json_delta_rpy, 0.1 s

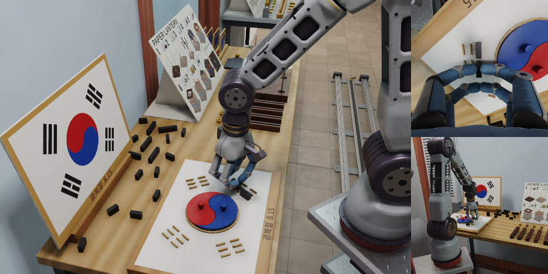R 590 -229 44, 0 0 -100, 98 22 0, 4, tips 18 -11 131, 18 9 131, -18 7 129, -18 -5 130. Base. Camera 1004 362 666, -41 -72 -57, -87 49 0

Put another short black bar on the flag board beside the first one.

{"arm": {"position": {"x": 0.0, "y": 0.0, "z": -2.0}, "grip": 0.00}}
